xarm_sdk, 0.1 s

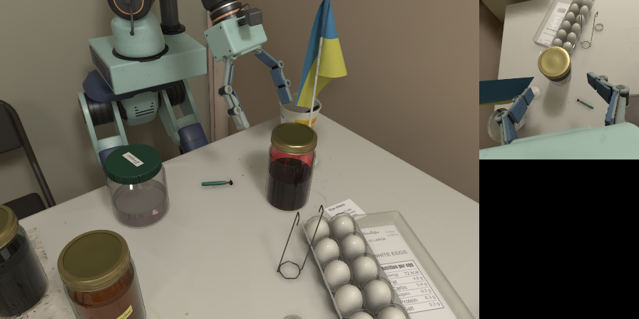R 499 88 188, 51 15 -84, 29 -96 0, 124. Camera 1023 -301 569, -67 42 -61, 52 85 2
arm.set_servo_cartesian([498.7, 87.7, 188.4, 179.9, -32.5, 16.8])
arm.set_gripper_position(761)

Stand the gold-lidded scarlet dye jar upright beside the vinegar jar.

arm.set_servo_cartesian([502.7, 93.6, 188.4, 180.1, -32.7, 17.8])
